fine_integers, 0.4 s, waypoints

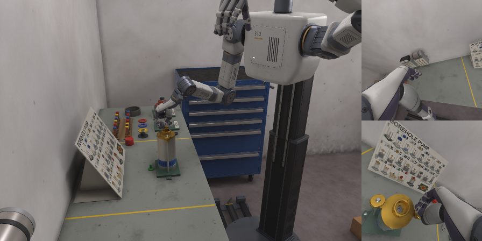R 437 -314 1003, 2 0 -100, 72 -70 1, 0, tips 29 51 117, 23 63 124, 6 63 124, -10 40 61, -21 40 55. L 534 191 1495, 0 0 -100, -100 0 0, 96, tips 15 12 123, 21 -106 124, 4 -106 125, -13 -107 122, -28 -104 102. Base. Camera 1175 794 1589, -56 -74 -39, -80 61 -1
43746,-31444,100272,28892,12249,243,0,2926,5091,11707,2279,6262,12448,576,6307,12424,-971,4009,6073,-2128,3956,5477,53378,19072,149486,22213,-22179,-19,9600,1509,1201,12308,2108,-10565,12424,401,-10618,12530,-1252,-10691,12154,-2812,-10437,10222,0,0,0

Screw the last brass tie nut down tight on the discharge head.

43047,-31348,100114,28907,12331,67,5320,1054,670,12364,2332,7218,12556,612,7315,12511,-971,4009,6371,-2093,3921,5880,53045,19094,149622,22227,-22187,22,9600,1508,1201,12308,2108,-10565,12424,400,-10618,12530,-1252,-10691,12154,-2812,-10437,10222,4,3,-4
